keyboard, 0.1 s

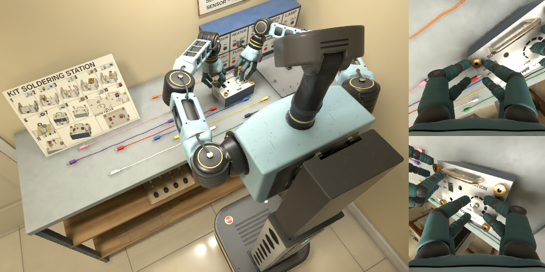R 122 870 882, -37 87 -34, 64 50 59, 23, tips 19 -19 131, 19 19 131, -19 19 131, -19 -19 131. L 1 869 844, 9 100 -2, 99 -9 -10, 21, tips 19 19 131, 19 -19 131, -19 -19 131, -19 18 131. Base. Camera 963, -4 84 54, 100 5 0

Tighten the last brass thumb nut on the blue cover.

R> z19 L> d4 f1 w2 k1 q12 l1 x9 thumb 0 -2 0 index 0 2 0 middle 0 2 0 ring 0 -3 0
